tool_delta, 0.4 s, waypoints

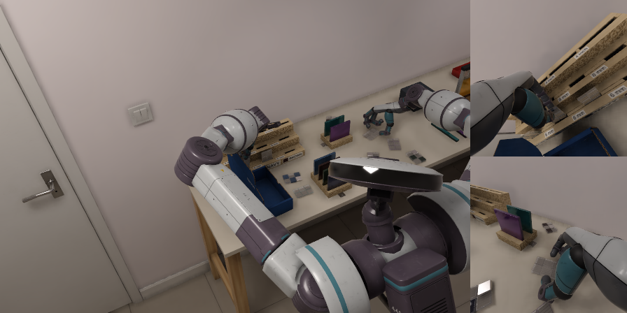R 495 1340 1561, -36 89 -28, -61 1 79, 32, tips 24 22 137, 24 94 138, 8 54 93. L -96 1251 1378, -14 98 -17, 44 -9 -89, 1, tips 22 -46 153, 30 -67 155, 5 -68 154. Base. Camera 1361, -7 67 74, 99 11 0

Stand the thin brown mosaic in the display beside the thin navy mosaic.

R501502505500500500501t499499501i500500500m500500500 L502506504500502499499t501485495i499510496m500505498 B500500500
